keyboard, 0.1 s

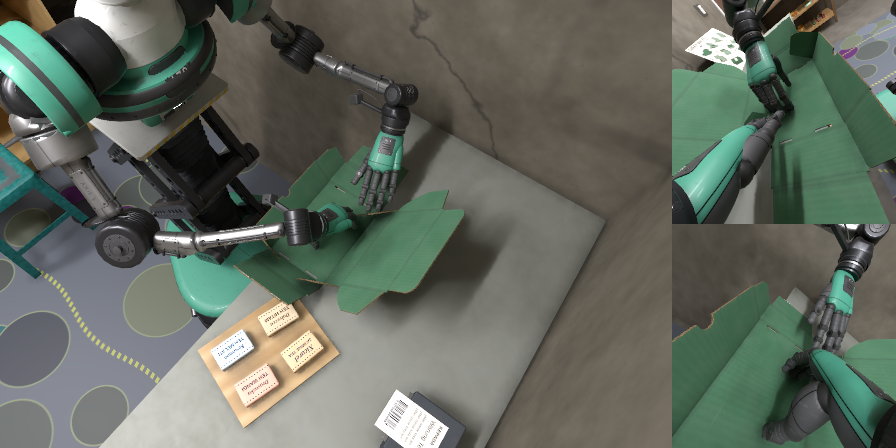R -9 938 485, 1 100 0, 65 -1 76, 78, tips 15 1 124, 21 93 126, 4 94 125, -12 94 122, -28 95 107. L 110 917 632, 1 100 2, 31 -3 95, 29, tips 55 -104 74, 27 -142 100, 5 -154 101, -18 -145 97, -39 -121 88. Base. Camera 1755, 1 88 48, 100 -1 0

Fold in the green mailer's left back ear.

R> z2 thumb 0 -1 -1 L> d6 r5 w8 i1 x1 little 0 -1 -1
